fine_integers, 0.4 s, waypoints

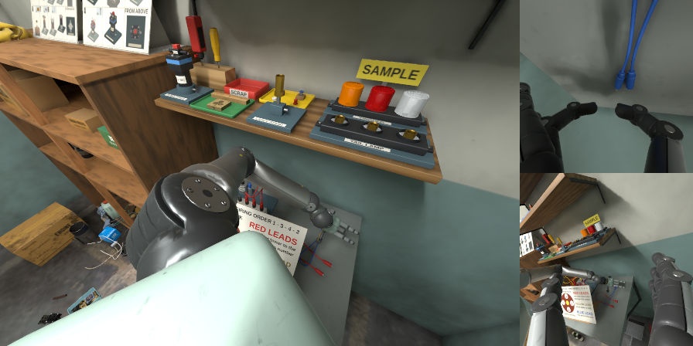R 408 -222 576, 51 86 -7, 80 -50 -34, 126, tips 0 -75 145, 23 74 147, 0 74 147, -23 74 147. L 609 318 47, 60 7 -80, -29 95 -13, 23, tips 0 21 129, 23 -103 129, 0 -20 131, -23 -101 131. Base. Head 61 43. Camera 94 72 811, 35 64 -68, 88 -48 0
40782,-22201,57553,-17139,-6153,-13048,12610,0,-7534,14508,2303,7364,14673,0,7364,14673,-2303,7364,14673,60886,31760,4709,-4203,24607,-380,2298,0,2100,12912,2303,-10276,12882,0,-1968,13070,-2303,-10066,13095,0,0,0,10672,7516

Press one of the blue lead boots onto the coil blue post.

40777,-22203,57552,-17124,-6148,-13055,12610,0,-7529,14510,2303,7360,14675,0,7360,14675,-2303,7360,14675,61676,31383,4636,-4531,24909,-223,2952,0,2316,12897,2303,-10350,12797,0,-2228,13074,-2303,-10359,12803,4,4,1,10649,7514
